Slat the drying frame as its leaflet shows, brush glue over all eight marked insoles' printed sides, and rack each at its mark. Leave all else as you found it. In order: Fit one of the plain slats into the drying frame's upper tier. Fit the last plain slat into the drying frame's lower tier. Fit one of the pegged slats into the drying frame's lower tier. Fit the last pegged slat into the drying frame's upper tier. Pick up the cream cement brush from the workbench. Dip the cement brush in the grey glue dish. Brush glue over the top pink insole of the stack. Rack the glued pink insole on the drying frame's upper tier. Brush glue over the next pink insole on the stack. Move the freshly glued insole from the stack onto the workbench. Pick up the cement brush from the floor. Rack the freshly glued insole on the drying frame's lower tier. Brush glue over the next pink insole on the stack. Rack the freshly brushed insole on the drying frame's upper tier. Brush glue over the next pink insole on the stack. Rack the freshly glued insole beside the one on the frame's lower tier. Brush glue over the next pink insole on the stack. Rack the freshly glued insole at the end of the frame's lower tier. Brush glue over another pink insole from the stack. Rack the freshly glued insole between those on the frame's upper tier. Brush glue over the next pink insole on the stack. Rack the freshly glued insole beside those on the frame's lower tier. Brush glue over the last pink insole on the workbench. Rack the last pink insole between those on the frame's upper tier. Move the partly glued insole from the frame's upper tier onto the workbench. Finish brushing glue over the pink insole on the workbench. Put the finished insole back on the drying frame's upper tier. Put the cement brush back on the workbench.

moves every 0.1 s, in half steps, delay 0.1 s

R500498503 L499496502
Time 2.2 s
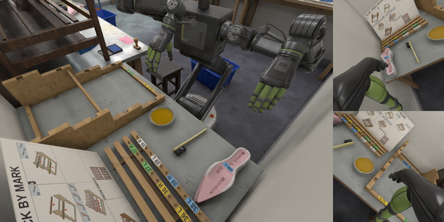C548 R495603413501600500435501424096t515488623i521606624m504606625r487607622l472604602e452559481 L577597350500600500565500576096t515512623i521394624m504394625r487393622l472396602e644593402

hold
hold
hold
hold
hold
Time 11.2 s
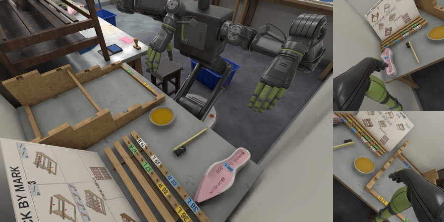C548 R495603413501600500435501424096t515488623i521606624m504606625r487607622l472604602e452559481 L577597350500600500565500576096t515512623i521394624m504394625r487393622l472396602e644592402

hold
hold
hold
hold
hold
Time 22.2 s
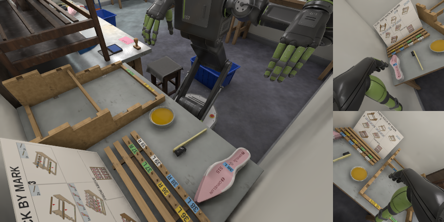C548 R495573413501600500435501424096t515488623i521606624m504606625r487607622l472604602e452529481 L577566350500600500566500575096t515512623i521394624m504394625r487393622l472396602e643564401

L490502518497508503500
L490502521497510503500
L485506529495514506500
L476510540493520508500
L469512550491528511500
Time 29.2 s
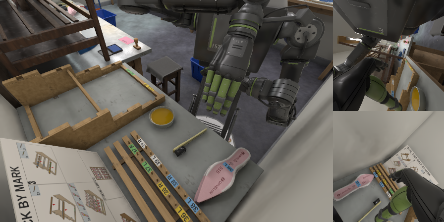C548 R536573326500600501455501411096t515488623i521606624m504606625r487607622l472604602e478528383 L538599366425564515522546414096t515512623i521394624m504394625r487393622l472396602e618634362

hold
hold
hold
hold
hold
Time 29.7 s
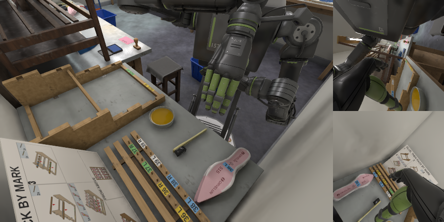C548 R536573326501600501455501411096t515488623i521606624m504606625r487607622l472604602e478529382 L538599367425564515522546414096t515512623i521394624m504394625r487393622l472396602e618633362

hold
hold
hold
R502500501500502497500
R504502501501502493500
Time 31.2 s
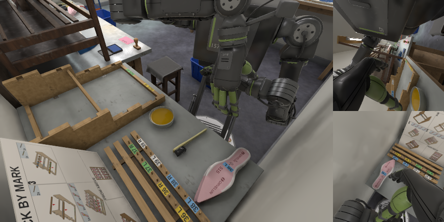C548 R552574330570571505446558439096t515488623i521606624m504606625r487607622l472604602e469538385 L538599367425564515522546414096t515512623i521394624m504394625r487393622l472396602e618634362

R530472502535546430500e473530513
R525462498540550426500e470532516
R522452496545550425500e471530518
R515444492552552426500e477522517
R509440489560552425500e479516518
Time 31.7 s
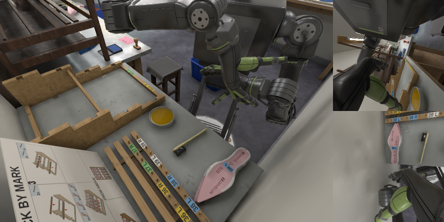C548 R559561327597512480486599491096t515488623i521606624m504606625r487607622l472604602e462545389 L538599367425564515522546414096t515512623i521394624m504394625r487393622l472396602e618633362

R505436488566550425500e480518517
R501434487569548427500e484510515
R498436487573544428500e488502514
R493436486579542428500e487500515
R488438484583538426500e488502514
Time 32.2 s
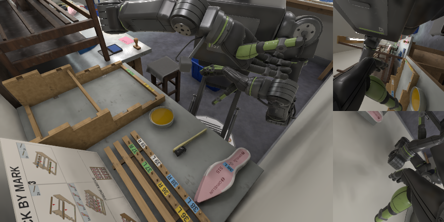C548 R558543321572482433558569544096t515488623i521606624m504606625r487607622l472604602e458546393 L538599367425564515522546414096t515512623i521394624m504394625r487393622l472396602e618633362

R479442482588534423500e490498515
R473450479590532422500e490498515
R467456477591530420500
R463462476592526419500
R457468473591524417500
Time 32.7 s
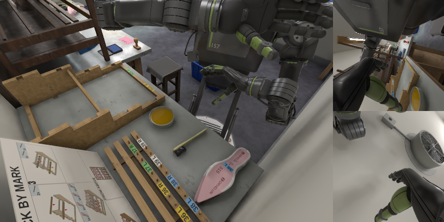C548 R549531313543512410587467537096t515488623i521606624m504606625r487607622l472604602e455545398 L538599367425564515522546414096t515512623i521394624m504394625r487393622l472396602e618634362

R453474472589524413500
R445484468590526409500
R431496458589532405500e488508514
R413514448578540411500e491510511
R398536443565550429500e492510509
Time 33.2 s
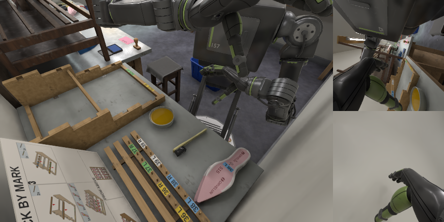C548 R530531302545547424526412461096t515488623i521606624m504606625r487607622l472604602e452545402 L538599367425564515522546414096t515512623i521394624m504394625r487393622l472396602e618633362

R390556447552556453500e493510508
R389570456545556473500e496516502
R390582468543554484500e497516500 L502498501
R393590483542552491500e497514500
R402590500541548496500e498512499
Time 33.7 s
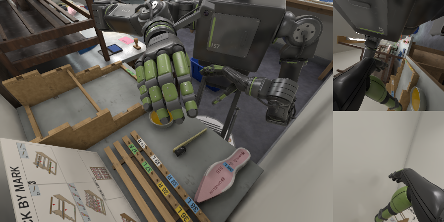C548 R499553292522570432472437427096t515488623i521606624m504606625r487607622l472604602e450549403 L538599367425564515522546414096t515512623i521394624m504394625r487393622l472396602e618633362

R412590513542544497500e500512497
R422588525544540498500e501512496
R433580534544536498500e501512496
R442574539541532499500e501512496
R452566543538528499500
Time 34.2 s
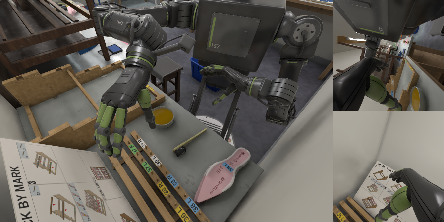C548 R477578300504592460443469424096t515488623i521606624m504606625r487607622l472604602e450553403 L538599367425564515522546414096t515512623i521394624m504394625r487393622l472396602e618633362

R459558547535524499500
R468550546533520499500
R473542543530518499500e501512496
R479534540527514500500
R485526535521512500500
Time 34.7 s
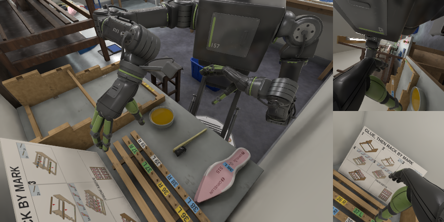C548 R468591313500599488429492430096t515488623i521606624m504606625r487607622l472604602e449555403 L538599367425564515522546414096t515512623i521394624m504394625r487393622l472396602e618633362

R489522530518510500500
R492514525516506500500
R494508516510504501500
R498502509
R502500504503502500500
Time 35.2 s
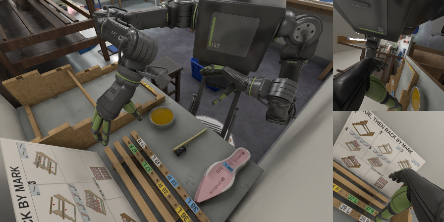C548 R466596319500600499425500434096t515488623i521606624m504606625r487607622l472604602e449555404 L538599367425564515522546414096t515512623i521394624m504394625r487393622l472396602e618633362

hold
hold
hold
hold
hold
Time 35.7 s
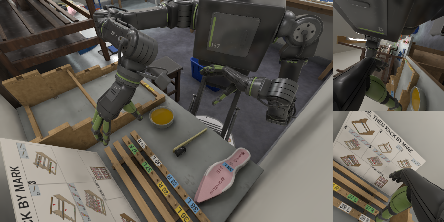C548 R466596319500600500424500435096t515488623i521606624m504606625r487607622l472604602e449555403 L538599367425564515522546414096t515512623i521394624m504394625r487393622l472396602e618633362

R503494503
hold
hold
hold
hold
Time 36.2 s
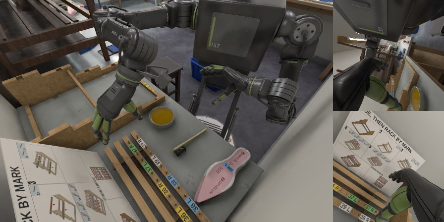C548 R466595319500600500424500435096t515488623i521606624m504606625r487607622l472604602e449555403 L538599367425564515522546414096t515512623i521394624m504394625r487393622l472396602e618633362

Rr500499500
Ri501500500m501500500r500480501l501492504
Ri502500500r501448487l503463506
Rm502500500r502437457l507439486
Ri502500500r502456447l506445457
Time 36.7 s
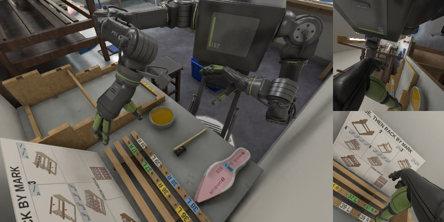C548 R466595319500600500424500435096t515488623i523605624m505606625r488556608l474567608e449555403 L538599367425564515522546414096t515512623i521394624m504394625r487393622l472396602e618633362

Rr502484460l505472453
Rr501498486l501496471
Rr500500498l500501491
Rr500500498l500501497
R503500500t500505501i500493501m500494500r500501496l500500498
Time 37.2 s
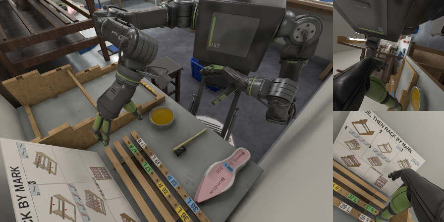C548 R466595319500600500424500435096t515488623i524605624m506606625r490540569l479539561e449555403 L538599367425564515522546414096t515512623i521394624m504394625r487393622l472396602e618633362

R504510490499500502500t500512501i500485501m500488500
R506524478497500503500t500512501i500486501m500488500
R510544461495502506500t500513500i500489500m500488500
R513560445493502508500t500512500i500489500m500488500
R516570439493502508500t500513500i500489500m500488500
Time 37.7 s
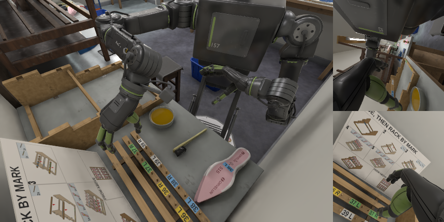C548 R468605311496600497424496435068t515505624i524587626m506589625r490540566l479539559e453560397 L538599367425564515522546414096t515512623i521394624m504394625r487393622l472396602e618633362

R516572437492504509500t500513500i500489500m500488500
R515574434491504508500t500512500i500488500m500488500
R514572435491502508500t500510500i500489500m500488500
R513566442492502509500t500509500i500494500m500495500e550530458
R512556452493502508500t500502500i500496500m500495500
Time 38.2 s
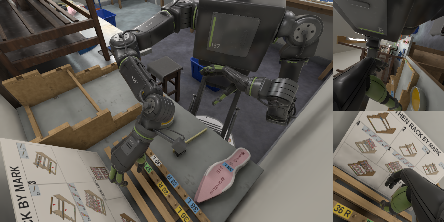C548 R471625293489599491423486438034t515522624i524570626m506572625r490540566l479539559e466570384 L538599367425564515522546414096t515512623i521394624m504394625r487393622l472396602e618633362

R509536465493502505500t500503500m500497500
R504518483i500497499m500498499
R501506496t501510498i499495498m500495498r500500498l500500498
R500500500499500502500t500503500i500499500m500498500r500500499l501500500
Rt500499500i500502501m500500501r500500501l500500501
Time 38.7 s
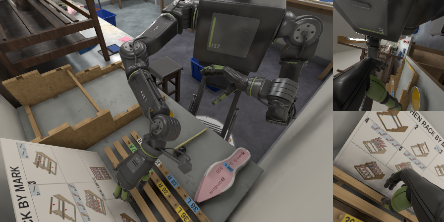C548 R472631288487598489423483439022t516529623i523565624m506567624r490540565l479539558e471574380 L538599367425564515522546414096t515512623i521394624m504394625r487393622l472396602e618633362

Rt499496501r500500501
hold
hold
hold
hold
